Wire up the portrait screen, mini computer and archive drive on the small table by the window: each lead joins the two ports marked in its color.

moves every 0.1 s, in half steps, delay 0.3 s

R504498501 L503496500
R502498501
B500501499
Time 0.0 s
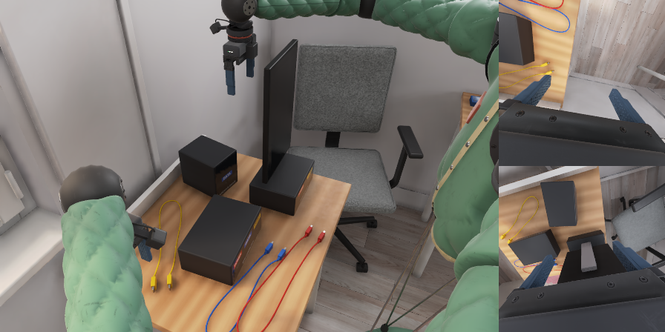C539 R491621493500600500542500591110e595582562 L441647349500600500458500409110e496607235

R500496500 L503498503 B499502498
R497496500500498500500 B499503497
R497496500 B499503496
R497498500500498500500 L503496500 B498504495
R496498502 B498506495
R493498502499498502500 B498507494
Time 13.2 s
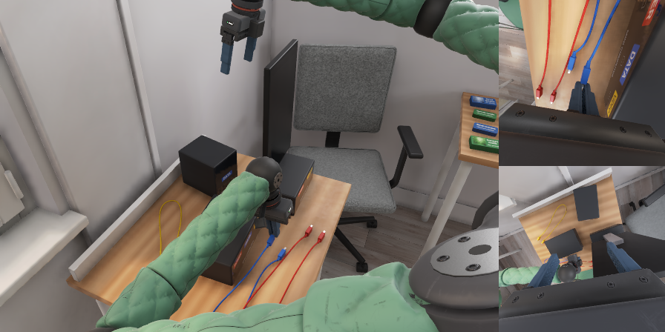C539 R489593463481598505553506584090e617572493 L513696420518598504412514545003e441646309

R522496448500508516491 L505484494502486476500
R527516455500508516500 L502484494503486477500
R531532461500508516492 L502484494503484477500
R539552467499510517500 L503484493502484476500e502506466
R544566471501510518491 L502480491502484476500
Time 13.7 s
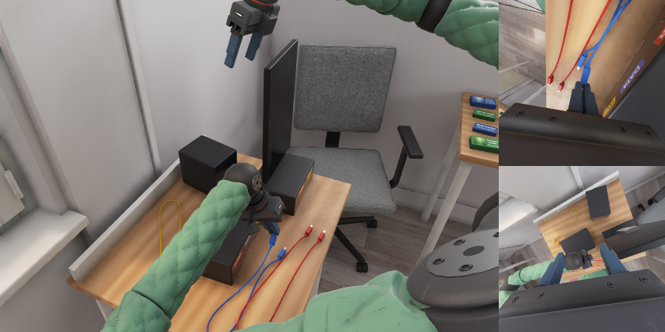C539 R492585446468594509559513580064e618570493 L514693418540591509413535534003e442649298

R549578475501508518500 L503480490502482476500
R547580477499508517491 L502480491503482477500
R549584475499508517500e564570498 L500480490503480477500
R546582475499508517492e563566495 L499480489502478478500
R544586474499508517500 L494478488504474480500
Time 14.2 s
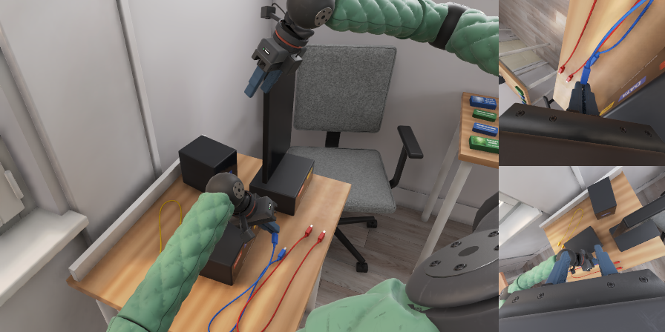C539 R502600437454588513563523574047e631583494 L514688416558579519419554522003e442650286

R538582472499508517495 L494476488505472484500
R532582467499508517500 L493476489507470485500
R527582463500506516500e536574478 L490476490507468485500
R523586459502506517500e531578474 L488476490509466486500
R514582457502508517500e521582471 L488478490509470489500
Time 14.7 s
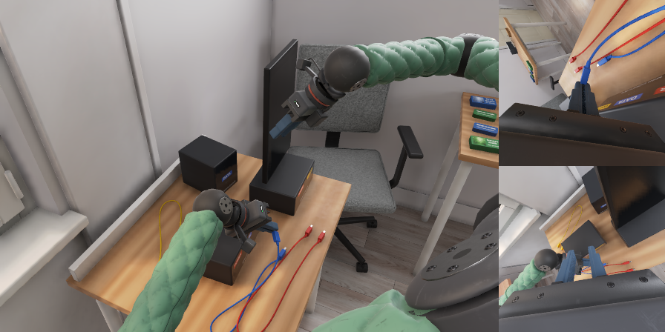C539 R514624430441579516564534569025e647603492 L513683413566566536427568506003e444652272

R509584454499508517500e516588464 L491484492506478492500
R505582453499506517500e513586459 L495488496504486495500
R502584450500506516500e508588455
R500582449500508516500e505586453
R500580449500508516500e508584449 L503498500500500500500
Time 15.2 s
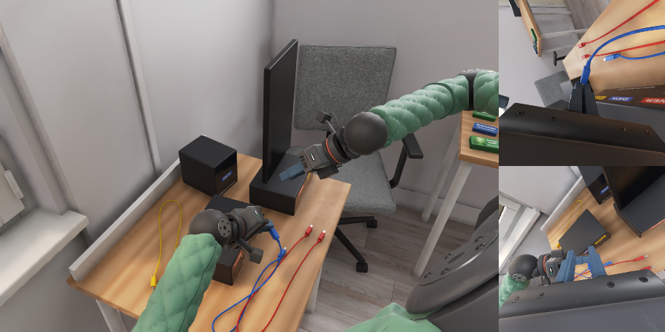C539 R518648419430568521562544565025e654625485 L509678411560556558436576492003e446651257

R501574452501506514500e509576451 L503498500
R501554464501504511500e509552464
R500532477499502507500
R502514491
hold
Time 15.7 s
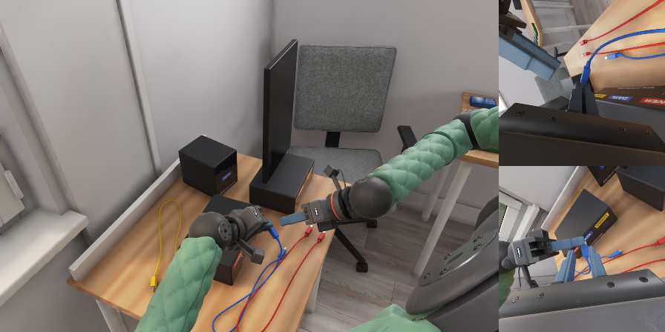C539 R518671405423558526560552561025e657649471 L509677411558555560437577491003e447651256

R503498500
hold
hold
hold
R503496500
R506494499
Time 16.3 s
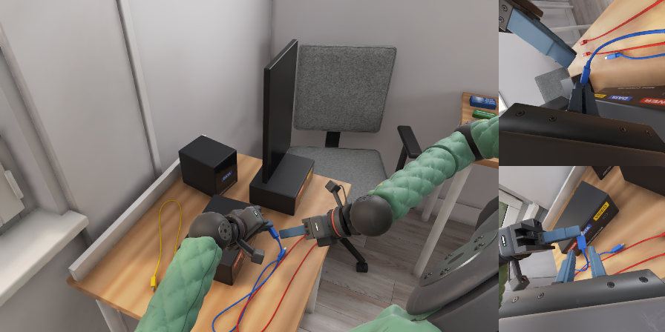C539 R518675402421556526558554560025e657653467 L509677411558555560437577491003e447651256

hold
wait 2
R499502502502500501500
R493504505
R487508507500502500500
R481512508500504500500
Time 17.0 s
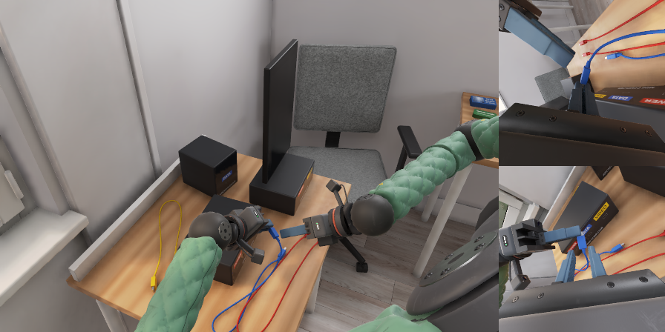C539 R518675402421556526558554560025e658653468 L509677411558555560437577491003e447651256

R478516508502504501500
R478514508502504501500e480506499
R484508507
R492504507
R499502502
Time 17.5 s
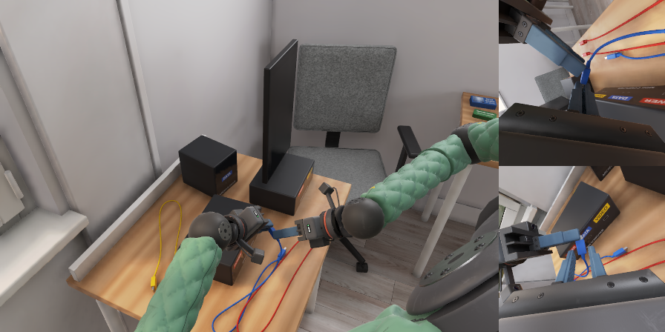C539 R513679404422555528560554559025e655655466 L509677411558555560437577491003e447651256

hold
hold
R503496500500502500475
hold
hold
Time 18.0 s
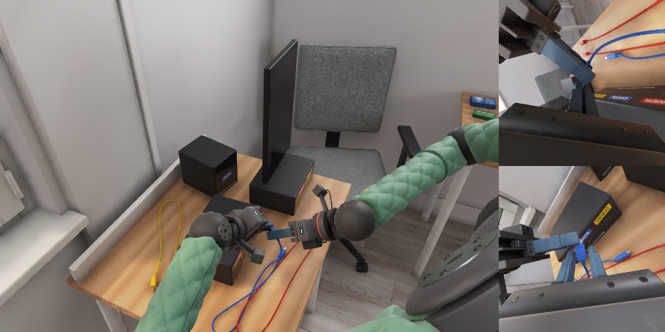C539 R511680406422555529560554559025e653656466 L509677411558555560437577491003e447651256

hold
R503498500
hold
hold
L503496500500498500521
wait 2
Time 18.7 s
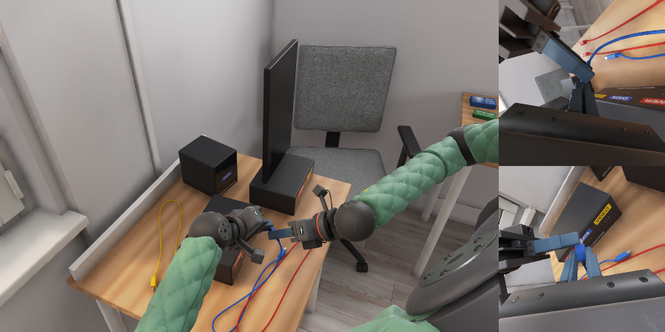C539 R511680405422555530560554559016e652656466 L509677411559555560437577491003e446651256

hold
L498494496
L492488488
L480478476
L468464464
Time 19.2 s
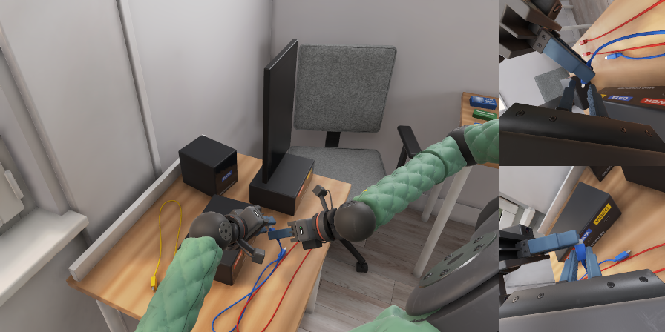C539 R511680405422555530561554558016e652656466 L509677411558555560437577491024e447651256

R503502497501492496500 L454456452496500505500
R503510490502480488500 L442456445488502511500
R506516489505474481500e482456535 L432456447483502517500
R513518493509478474500e470450537 L433460456481500520500
R518516497511480470500e464452532 L449470471483500515500
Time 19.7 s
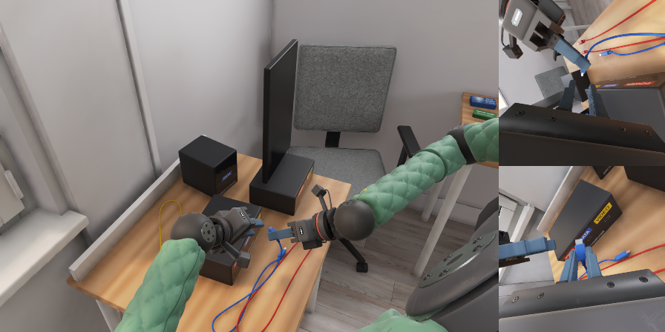C539 R511681405422557527559552561016e652655466 L499669401557558559435575489024e443641247

R517512498512480469500e459452531 L476482485
R512512502512480469500e453452529 L498494496499500502500
R506506502511480470500e450452527
R502502504513480472500
R498500506511478473500
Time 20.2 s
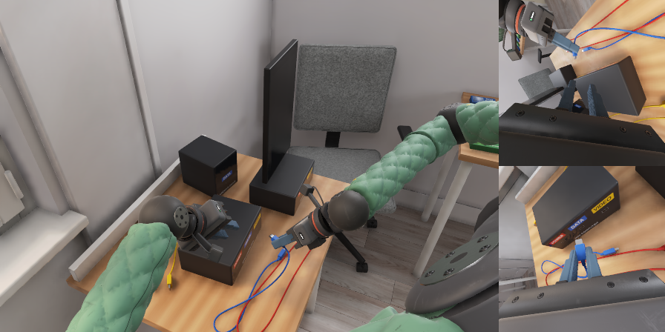C539 R513686404434573518556531577016e646644475 L486662393549571551427565480024e436626242

R494498508511478473500
R491494508512480476500e442450517
R492494509509482479500
R495496506505486484500
R499496504503492493500
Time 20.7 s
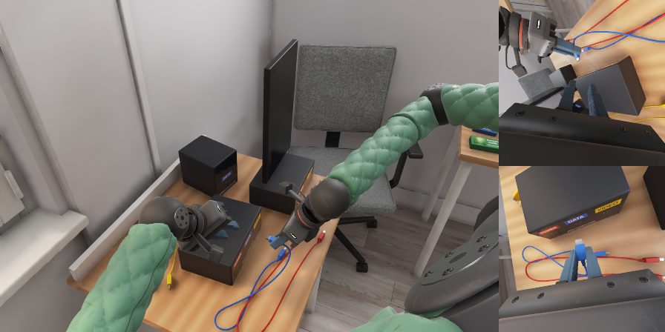C539 R512687405452586516544508590016e632631481 L486662393549571551427565480024e436626241

hold
hold
R501498498500500500500
R501498498
R500502500
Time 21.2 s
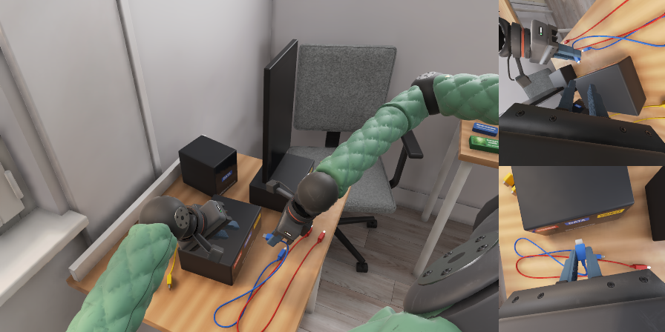C539 R511687407459590516536500593016e625624483 L486662393549571551427565480024e436626241

R497508500
R492522504
R487536507498500499500
R481544508e485516490
R478548508500502500500e482518488
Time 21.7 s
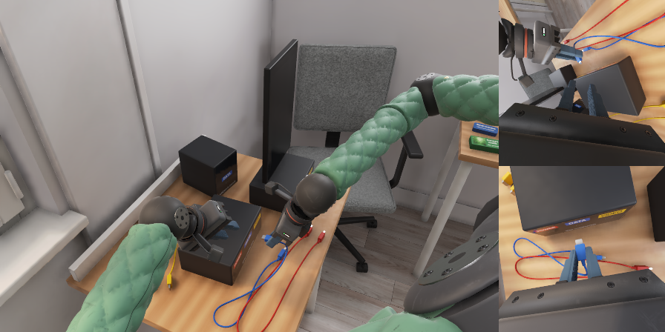C539 R510688407459590515536500593016e625625483 L486662393549571551427565480024e436626241

R480538509
R480520509500500500500
R484508507
R490500502
R495496503
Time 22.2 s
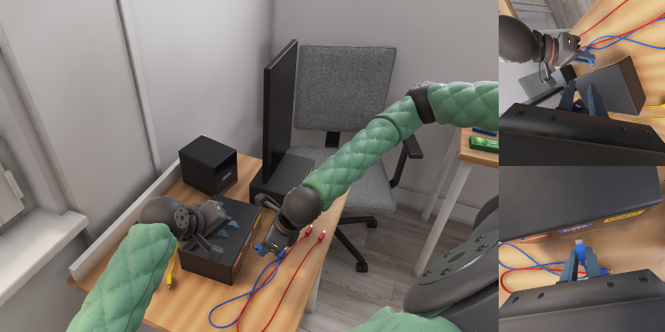C539 R504700409460590515537501593016e622629480 L486662393549571551427565480024e436626241

R495496503
R492498504
R492500504
R489500504500500503500
R485500506 L502498501
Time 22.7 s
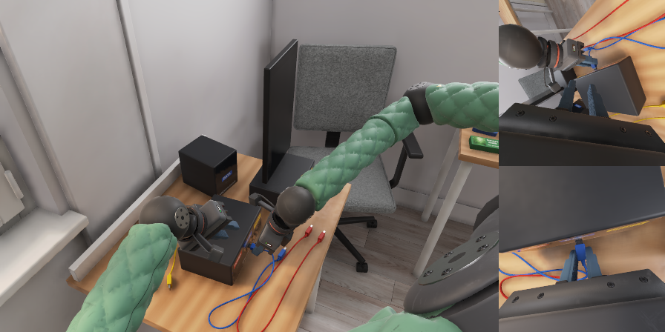C539 R501701411460590515537500593016e620630480 L486662393549571551427565480024e436626241

R485500506
R485500506
R489500504
hold
hold
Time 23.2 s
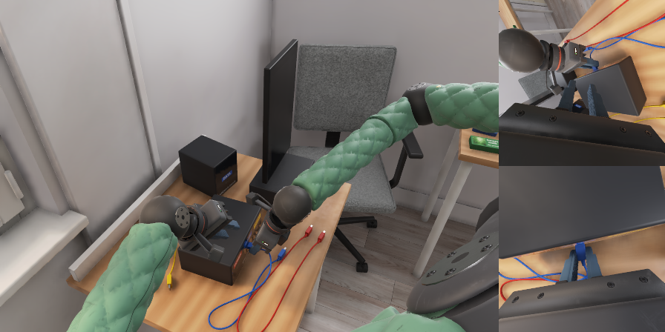C539 R499701411460590515537500593016e619630479 L486662393549571551427565481024e436626242

R496498502500500500500
R501498498500500500511
hold
R501498498
Re494494501
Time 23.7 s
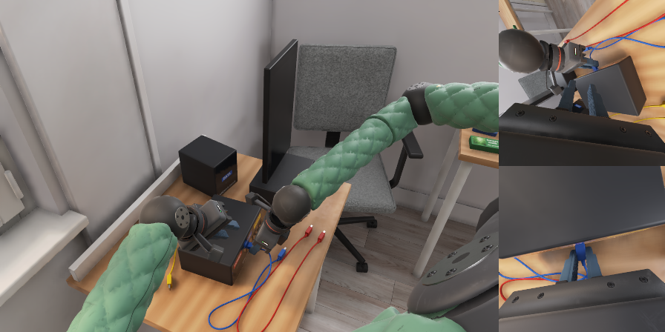C539 R499701411460591515536500593016e618630479 L486662393549571551427565480024e436626242

R507496498500500500500
R510488498
R514480496
R518462494
R526448490
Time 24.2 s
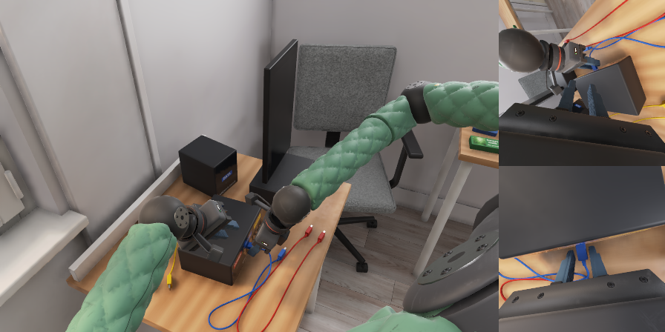C539 R499701411460590515536500593027e618629479 L486662393549571551427565480024e436626241

R529438490e506470515
R528434491501496498503
R525450497501486493500
R523476506500476490500
R520492511502470488500
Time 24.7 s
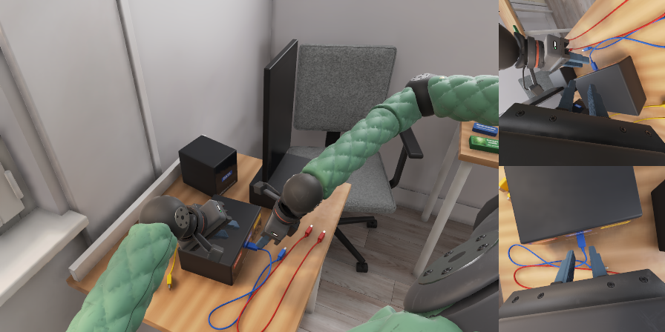C539 R505688409460590515536500593027e621624482 L486662393549571551427565480024e436626241

R518500512501466486500
R518504512501464486500
R520506511503464487503e497460513
R521508509503464487500
R519508508502466488504
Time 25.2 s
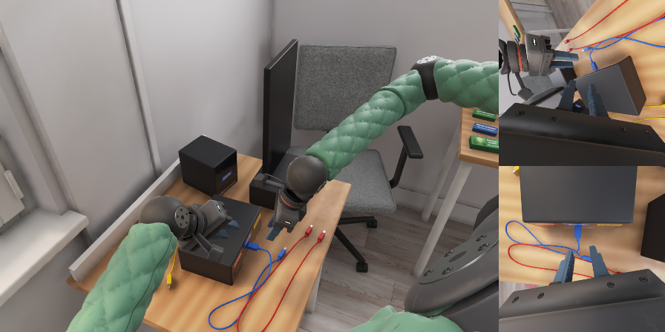C539 R510684411467594507511496599030e623614487 L486662393549571551427565480024e436626241

R518510507502466488500
R518512507503464490500
R518514507503464490500
R517516504503466490500
R516514503505466491503e479478501
